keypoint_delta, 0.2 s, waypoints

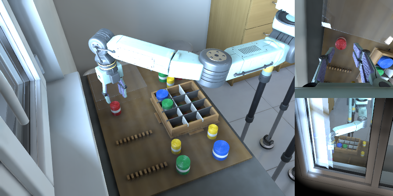R -175 670 700, 1 100 0, 82 -1 58, 54. Base. Camera 781, -5 70 71, 100 7 0

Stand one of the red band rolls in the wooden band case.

R492507499496498499498501497 B500500500
